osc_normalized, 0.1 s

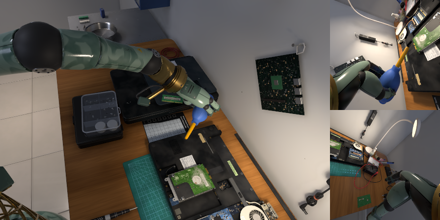R 445 44 204, 0 0 -100, 100 0 0, 81, tips 13 -10 103, 18 89 104, 3 90 105. L 506 487 142, 22 45 -87, -97 15 -17, 24, tips 12 -18 105, 18 -55 106, 4 -55 106. Camera 563 80 590, -25 61 -76, 91 42 4

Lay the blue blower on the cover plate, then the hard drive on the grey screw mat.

[0.000, 0.000, 0.000, 0.000, 0.000, 0.000, -1.00, 0.000, 0.000, 0.000, 0.000, 0.000, 0.000, 0.000, 0.000, 0.000, -0.113, 0.131, 0.002, 0.001, -0.016, 0.143, 0.78, 0.000, 0.000, 0.000, 0.000, 0.000, 0.000, 0.000, 0.000, 0.000]
